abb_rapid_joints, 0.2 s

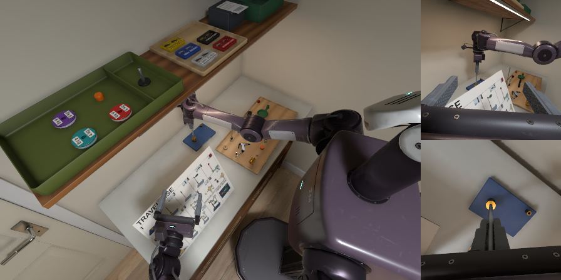R joints 59 4 -3 36 43 -97 113, 679 -302 159, 0 0 -100, 39 -92 0, 9. L joints 8 52 -6 115 -48 29 -128, 479 112 346, 28 -96 -8, -96 -28 3, 110. Torso joints 843. Base. Camera 272 276 988, 27 -52 -81, -92 -40 -5
T_ROB_R: MoveAbsJ [58.8,3.8,-3.1,36.3,42.9,-96.8,112.7], vmax, fine, tool0;
T_ROB_R: g_MoveTo 9.1;
T_ROB_L: MoveAbsJ [8.0,52.2,-5.6,115.2,-47.6,28.6,-128.4], vmax, fine, tool0;
T_ROB_L: g_MoveTo 110.0;
Set_torso [843.1];
Set_base [0.0,0.0,0.0];

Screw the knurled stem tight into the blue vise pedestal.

T_ROB_R: MoveAbsJ [62.9,2.3,-1.8,29.2,51.4,-92.9,127.4], vmax, fine, tool0;
T_ROB_R: g_MoveTo 0.0;
T_ROB_L: MoveAbsJ [8.2,52.1,-5.8,115.0,-47.7,28.6,-128.4], vmax, fine, tool0;
Set_base [0.1,-0.1,0.0];
